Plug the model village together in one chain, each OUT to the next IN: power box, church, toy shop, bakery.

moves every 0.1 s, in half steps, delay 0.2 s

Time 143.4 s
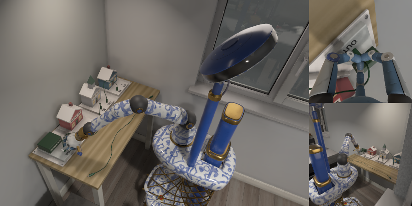C544 R391812458433574496426433495001t500493630i508504633m491504633e499717467

R515488500t500486503i514509501m488509501
R520478500i509505501m492506501
R529470501i503502501m497502501
R537464499497504499500
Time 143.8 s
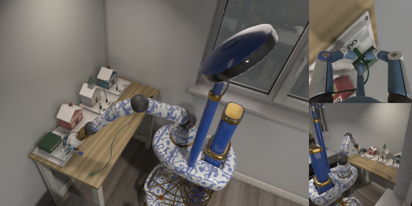C544 R395809458433574496426433495030t500477633i520511632m480512632e501714466

R535468496489514496500
R530476494482524493500
R527482493479530492500
R529484492477530492500
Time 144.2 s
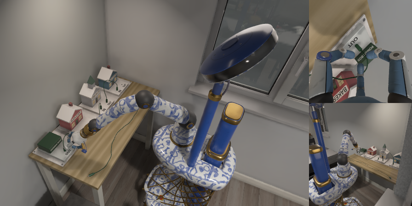C544 R402803457435576497424436511031t500477633i520512633m480512633e507706465

R528484490477530492500
R526486491479528492500
R528488488479528492500
R529488487477530492500
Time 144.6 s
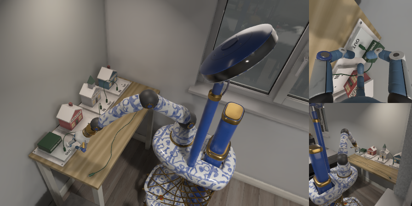C544 R408800455439579498425443534031t500477633i520512633m480512633e512702461

R531490486477530492500
R529490485479528492500
R529494485479528492500
R529494485477530492500
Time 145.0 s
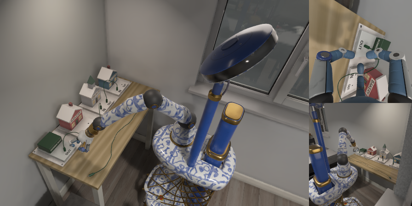C544 R415798452443582497434457562031t500477633i520512633m480512633e516699458

R530494483477530492500e519492479
R530496483479530492500
R529498481479528492500
R528500484477528492500
